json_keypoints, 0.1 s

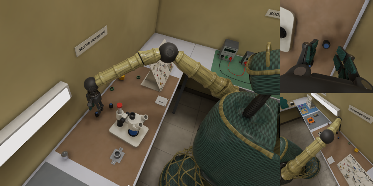R 845 209 96, 1 -1 -100, 99 14 1, 60. Base. Camera 265 689 1020, 32 -61 -72, -84 -53 7
{"arm": {"points": [844.6, 209.9, 216.2, 805.9, 203.2, 96.0, 885.0, 214.2, 96.5]}, "base": [0.0, 0.0, 0.000]}

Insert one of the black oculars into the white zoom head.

{"arm": {"points": [843.5, 212.3, 191.2, 804.7, 205.5, 71.0, 883.8, 216.5, 71.4]}}
